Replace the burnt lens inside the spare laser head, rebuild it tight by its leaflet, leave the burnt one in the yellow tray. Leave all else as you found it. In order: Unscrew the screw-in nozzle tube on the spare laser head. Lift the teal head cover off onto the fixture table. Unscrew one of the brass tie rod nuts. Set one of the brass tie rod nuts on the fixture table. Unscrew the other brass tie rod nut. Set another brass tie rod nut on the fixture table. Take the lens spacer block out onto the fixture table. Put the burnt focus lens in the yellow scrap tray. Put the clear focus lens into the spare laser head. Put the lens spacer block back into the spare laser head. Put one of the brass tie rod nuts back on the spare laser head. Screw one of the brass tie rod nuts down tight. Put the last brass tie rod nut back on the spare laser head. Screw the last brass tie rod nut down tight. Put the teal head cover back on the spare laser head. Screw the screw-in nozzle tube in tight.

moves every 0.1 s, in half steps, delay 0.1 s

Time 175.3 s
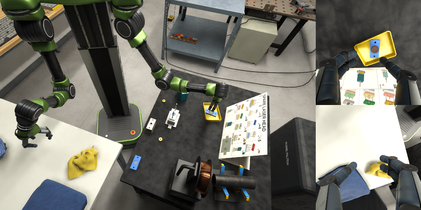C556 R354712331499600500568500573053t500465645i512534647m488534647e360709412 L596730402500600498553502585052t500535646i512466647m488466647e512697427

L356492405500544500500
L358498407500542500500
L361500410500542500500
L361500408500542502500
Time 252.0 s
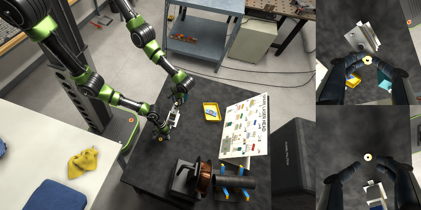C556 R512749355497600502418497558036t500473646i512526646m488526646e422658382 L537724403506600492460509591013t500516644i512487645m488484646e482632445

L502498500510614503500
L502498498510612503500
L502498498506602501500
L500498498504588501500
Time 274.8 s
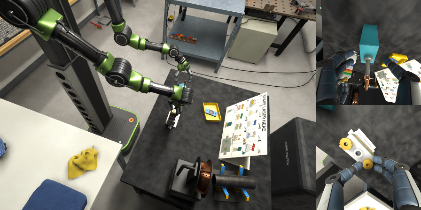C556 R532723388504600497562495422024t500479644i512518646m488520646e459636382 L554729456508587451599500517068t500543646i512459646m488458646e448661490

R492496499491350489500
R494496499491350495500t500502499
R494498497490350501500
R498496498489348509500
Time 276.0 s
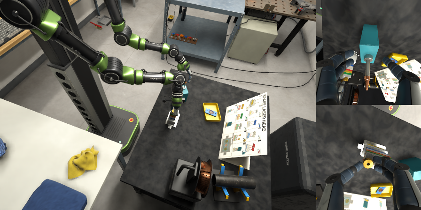C556 R532722388498600504483496598022t500480644i512518646m488520646e448645394 L553729456508587451599500517068t500543646i512459646m488458646e448661490

R500500500501350496500
R500500500501364496500
R500500500501382494500
R500502500501408494500t500501500
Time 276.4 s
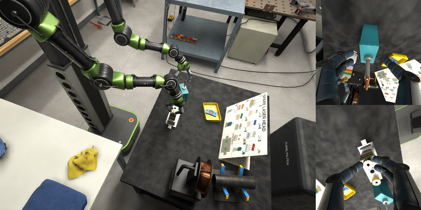C556 R532723387495600501415495552023t500479644i512518646m488520646e435653391 L553729456508587451599500517068t500543646i512459646m488458646e448661490

R500502500503432496500
R500502500501460496500
R500500500
R498500500500494498500
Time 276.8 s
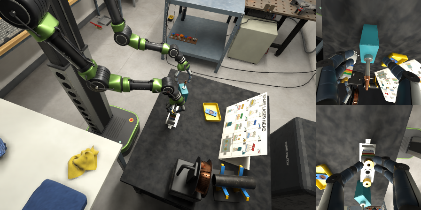C556 R532723387497600500401497516022t500480644i512518646m488520646e431655389 L553729456508587451599500517068t500543646i512459646m488458647e448661490

Rt500499500
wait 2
Rt500501502i500497501m500497501
hold
Rt500503501m500497501
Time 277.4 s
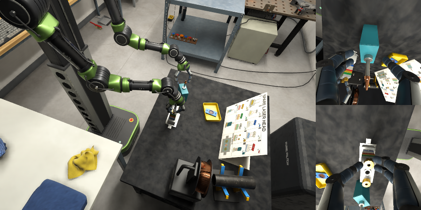C556 R532723387497600500401497516022t500479645i512517646m488519646e430655389 L553729456508587451599500517068t500543646i512459646m488458646e448661490

Rt500505498i500497499m500496499
Rt500519492i500486495m500486495
Rt500528485i500477490m500477490
R496498499500512500500i500479491m500479491
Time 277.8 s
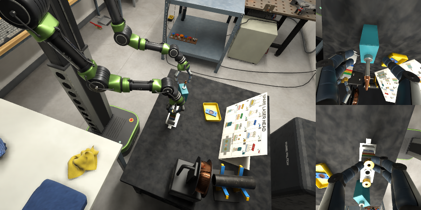C556 R532723387497600500401497516015t500483644i512514646m488516646e431655389 L554729456508587451599500517068t500543646i512459646m488458646e448661490

R496498499502538500500t500524489i500481492m500481492
R496498501502570500500t500522490i500483492m500482492
R496498501500600500500t500520491i500485494m500482493
R496498501500624500500t500519492i500486494m500484493
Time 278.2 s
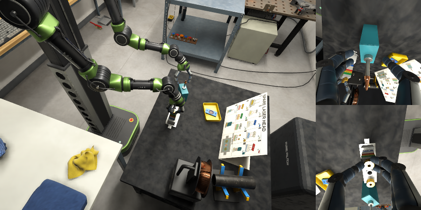C556 R532724387497600502408496540013t500484644i512513646m488515646e431654390 L553729455508587451599500517068t500543646i512459646m488458646e448661490

R496498501498640500500i500487494
R496498501498648500500t500518493i500487495m500485494
R498496502498650500500
R498496502498652500500
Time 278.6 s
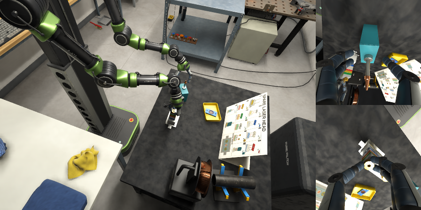C556 R532724387500600505475496597014t500483644i512513646m488515646e443648394 L553729455508587451599500517068t500543646i512459646m488458646e448661490

R500496502498652502500t500517493i500488495m500486494
R500496502498652500500
R498496500501652496500i500489495
R498496500503652492500m500487495
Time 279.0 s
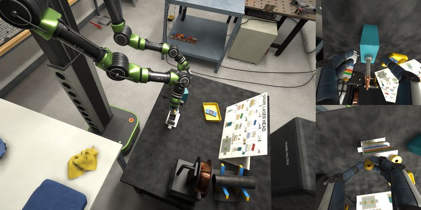C556 R532724388503600503549496587014t500483644i512513646m488515646e456638394 L553729456508587451599500517068t500543646i512459646m488458646e448661490

R496496499506652489500i500488495
R498496500510652489500
R498496498509652495500t500518492m500486494
R500496498512652502500
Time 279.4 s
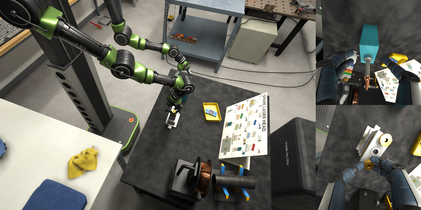C556 R532724388511599500598489517014t500483644i512512645m488515646e463632391 L553729456508587451599500517068t500543646i512459646m488458646e448661490

R500496498511652508500
R500496498509652511500
R501496496507652511500i500487495m500484494
R501496496505652507500
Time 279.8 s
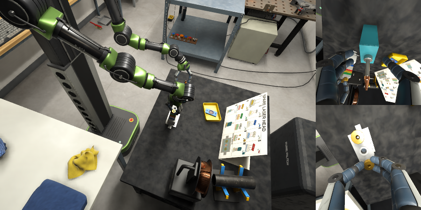C556 R532724388504600496568494427014t500483644i512512645m488515646e463632384 L554729456508587451599500517068t500543646i512459646m488458646e448661490

R499496496504652503500
R496496497504652501500
R496496497502654498500
R496496497502654498500
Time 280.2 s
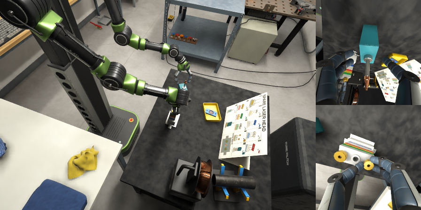C556 R533724388498600495487495401014t500483644i512512645m488515646e448645382 L554729456508587451599500517068t500543646i512459646m488458646e448661490

R494496499503654496500
R494496499501648496500t500518493i500489495m500486494
R494496499501632496500
R496496501501610496500
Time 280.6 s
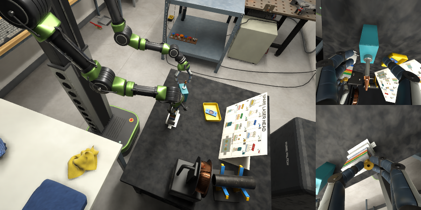C556 R532724387496600498422495438014t500482644i512512645m488515646e437652385 L554729456508587451599500517068t500543646i512459646m488458646e448661490

R496496501501584496500
R498496502501560496500t500517494i500490496m500487495
R498496502500534498500
hold
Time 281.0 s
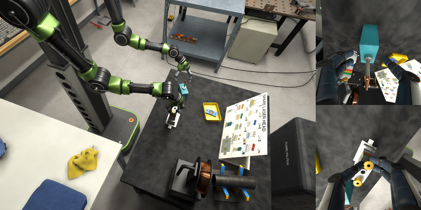C556 R532724387497600500402497481014t500482645i512512645m488515646e431654387 L553729455508587451599500517068t500543646i512459646m488458646e448661490

Rt500515494i500492496m500488495
Rt500513495i500493497m500489496
Rm500490496
Rt500511496i500493497m500491496
Rt500505499i500497499m500496499
R496494501t500499500i500501500m500500501
R496492501t500498500i500502500m500501500
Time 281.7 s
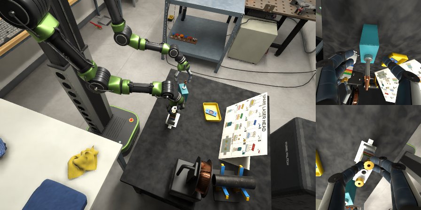C556 R532724387497600500401497484016t500482645i512513646m488516646e431655388 L553729455508587451599500517068t500543646i512459646m488458646e448661490

R496492501t500497500i500503500m500502500
R498492502500482500500t500497499i500503499m500504499
R498494502500454500500t500496500i500507500m500505500
R498494500500418500500i500507500
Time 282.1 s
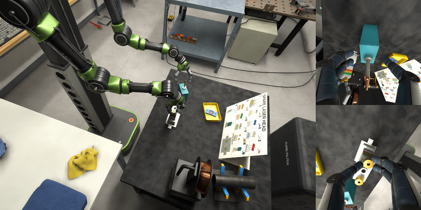C556 R532722388497600500402497479023t500478645i512517646m488519646e431654387 L553729456508587451599500517068t500543646i512459646m488458646e448661490

R498496500500388500500t500499501i500505501m500503500
R498498500500368500500
R500498500502356498500
R498498500502350500500
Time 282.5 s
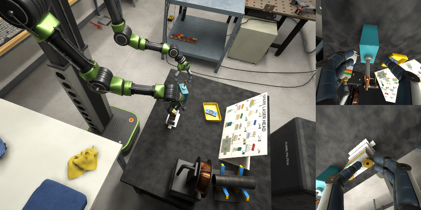C556 R532722388497600496434495425029t500476646i512523646m488522646e438651384 L553729456508587451599500517068t500543646i512459646m488458646e448661490

R498496500504348501500
R498496502502348500500
R498496502502350500500
R496496501500350498500
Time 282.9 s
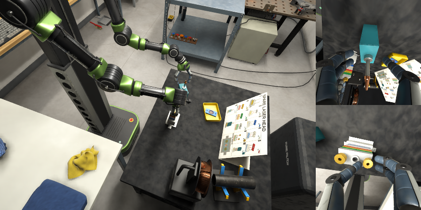C556 R532723387501600496516496401030t500476646i512523647m488523646e453640382 L554729456508587451599500517068t500543646i512459646m488458646e448661490

R492494499497350495500
R490494501495350493500
R490496501491350491500
R492496499491348493500
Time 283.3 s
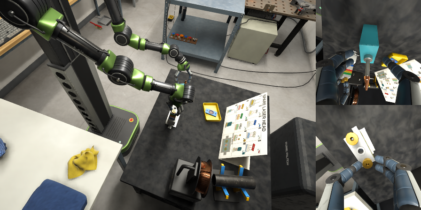C556 R532722388508600498586492449030t500476646i512523647m488523646e462632385 L554729456508587451599500517068t500543646i512459646m488458646e448661490

R494498497490348499500
R496496497489348507500
R498496498488350510500
R498498498490350511500
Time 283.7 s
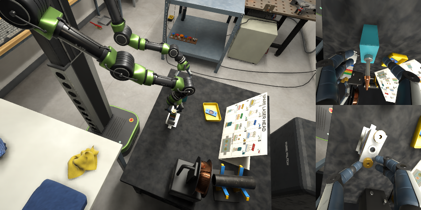C556 R532722388509600502593490535030t500476646i512523647m488523646e463632391 L553729456508587451599500517068t500543646i512459646m488458646e448661490

R498498498493350509500
R496498497495348505500
R496498497496348501500
R496498497496348499500
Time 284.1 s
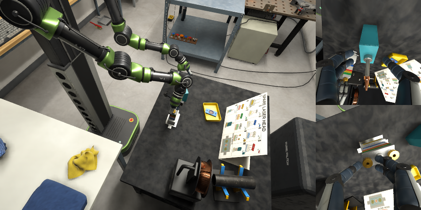C556 R532722388501600505533495594030t500476646i512523647m488523646e453641394 L554729456508587451599500517068t500543646i512459646m488458646e448661490

R499498496498348498500
R499498496499348496500
R499500496501348496500
R500500498499360494500
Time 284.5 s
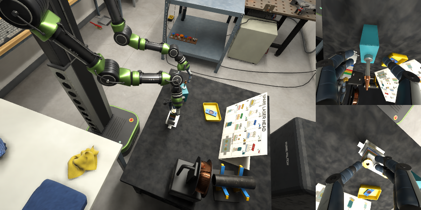C556 R532722388497600504457495590030t500476646i512523647m488523646e441649393 L553729456508587451599500517068t500543646i512459646m488458646e448661490

R502500498499376494500
R502500498501400494500
R500502498501424496500
R500502498501452496500
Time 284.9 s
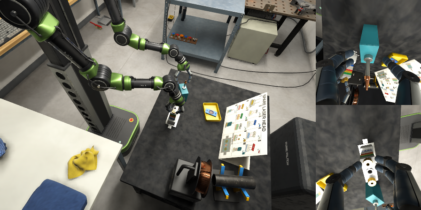C556 R532723388496600501407496537030t500476646i512523647m488523646e432654390 L553729456508587451599500517068t500543646i512459646m488458646e448661490

hold
hold
hold
hold
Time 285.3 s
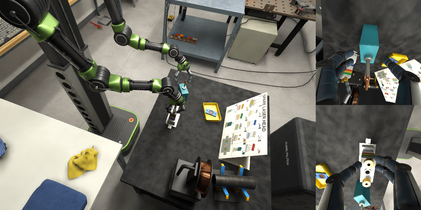C556 R532723387497600501401497516030t500476646i512523647m488523646e431655389 L553729456508587451599500517068t500543646i512459646m488458646e448661490

Rt500506500i500495500m500495500
hold
Rt500506500i500495500
Rt500502499i500499500m500499500
Rt500509496i500495498m500495498
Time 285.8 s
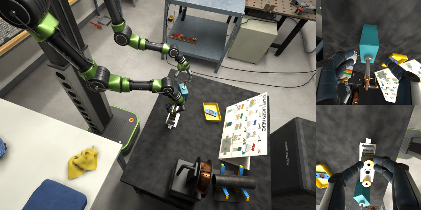C556 R532723387497600501401497516020t500481646i512518647m488518646e431655389 L553729456508587451599500517068t500543646i512459646m488458646e448661490

Rt500516493i500489496m500489496
R496498499500504500500t500516493i500489496m500489496
R496498499500528500500t500520491i500487495m500486495
R494500499500558500500t500523488i500485493m500483493
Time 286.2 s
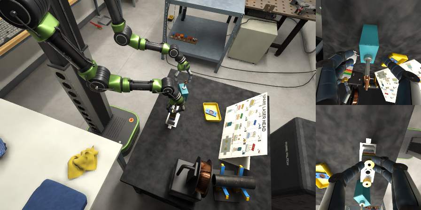C556 R533723387497600501402497518015t500484644i512515645m488517646e431655389 L554729456508587451599500517068t500543646i512459646m488458646e448661490

R494500499500594500500t500525487i500483493m500482492
R494498499500618500500
R494498499498636500500m500483493
R494498501498646500500i500483493
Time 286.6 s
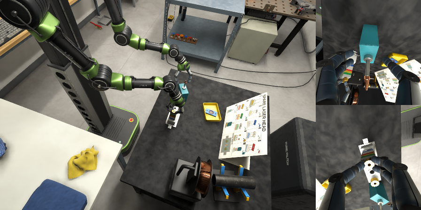C556 R532724387498600503424496565014t500484644i512515645m488515645e436652392 L554729456508587451599500517068t500543646i512459646m488458646e448661490

R494498501498650500500
R494498501498652500500
R496498501498652502500
R496498501498652502500
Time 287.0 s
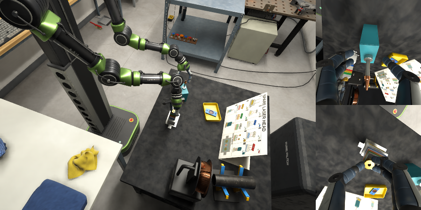C556 R532724387501600504490496599014t500484644i512515645m488515645e446646394 L553729455508587451599500517068t500543646i512459646m488458646e448661490

R496496501500652498500
R495496503503652492500
R495496503505652491500
R496496501508652489500
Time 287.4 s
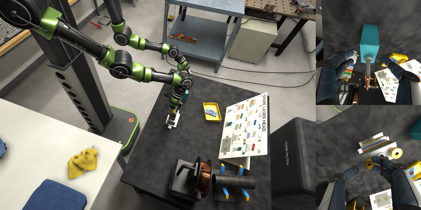C556 R532724387507600502577493563014t500484644i512515645m488515645e463632392 L553729455508587451599500517068t500543646i512459646m488458646e448661490

R498496502509652495500
R500496502510652499500
R502496500509652507500i500481491m500482492
R504496501509652511500
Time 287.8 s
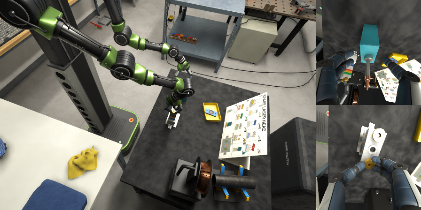C556 R531724388510599498598490480014t500485644i512515645m488515645e464630386 L553729456508587451599500517068t500543646i512459646m488458646e448661490

R504496499507652511500
R504496499505652507500t500525487
R502496498504652503500t500527486
R500496498504654501500t500528485i500481491m500481491
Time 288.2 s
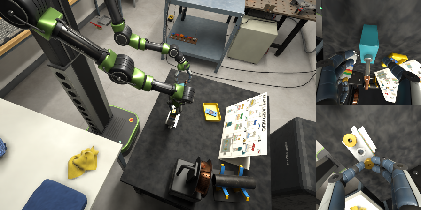C556 R532724388501600496547495412014t500484644i512515645m488515645e457638382 L554729456508587451599500517068t500543646i512459646m488458646e448661490

R501496496502654498500i500480491
R501496496502654498500
R499496496500652498500
R499496496501650496500
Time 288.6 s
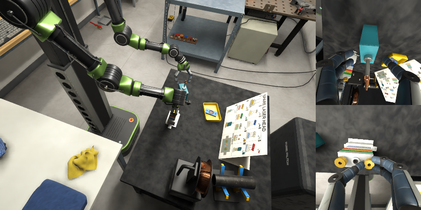C556 R532724388497600496461496408013t500484644i512515645m488514645e441649384 L554729456508587451599500517068t500543646i512459646m488458646e448661490

R497496495501638496500
R497496495501620496500
R497496495501592496500
R496496497501568496500
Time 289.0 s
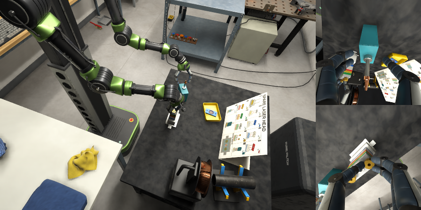C556 R533724388496600499408496461013t500484644i512515645m488514645e432654387 L554729456508587451599500517068t500543646i512459646m488458646e448661490

R496496497498542498500
hold
hold
hold
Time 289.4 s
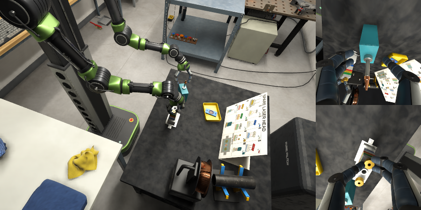C556 R533724388497600500401497484013t500484644i512515645m488515645e431655388 L554729456508587451599500517068t500543646i512459646m488458646e448661490

hold
R494494497t500522489i500484493m500485494
R494492497t500509497i500494498m500494498
Rt500499500i500501500m500501500
R496490497500496500500t500499500i500502500m500502500
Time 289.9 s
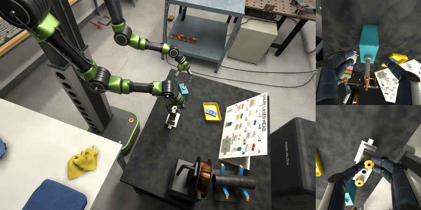C556 R532724388497600500401497484016t500482644i512515645m488515645e431655388 L554729456508587451599500517068t500543646i512459646m488458646e448661490

R496490497500474500500t500498500i500503500m500503500
R496490499500446500500t500499499i500503500
R496494499500412500500m500502500
R498498500502386500500
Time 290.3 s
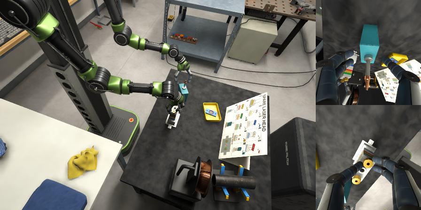C556 R532722388497600498409496460022t500479644i512519645m488518645e432654386 L553729456508587451599500517068t500543646i512459646m488458646e448661490

R498498500502368500500
R500498502502358500500
R498496502502356498500
R498496502504354501500
